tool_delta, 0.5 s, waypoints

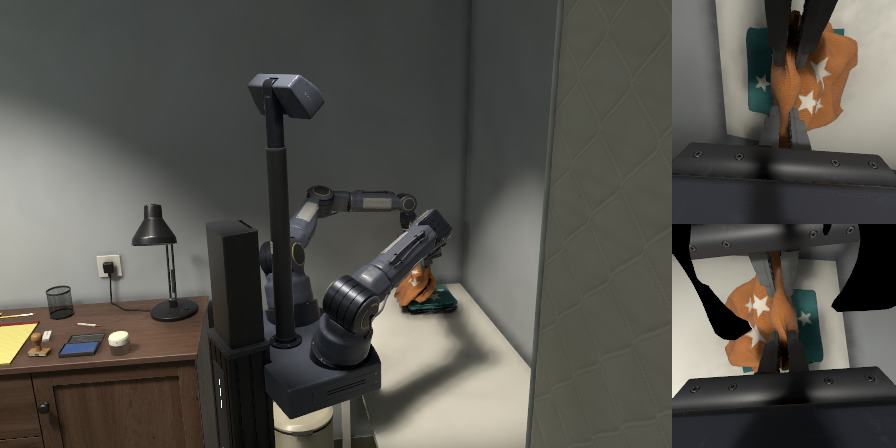R 294 778 2035, 14 81 56, 96 -24 10, 9. L 287 780 2105, 25 97 -8, -96 24 -11, 10. Base. Camera 1702, -1 29 96, 100 3 0

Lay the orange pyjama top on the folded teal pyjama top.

R472533543499500499496 L495468551501500500496 B500500500
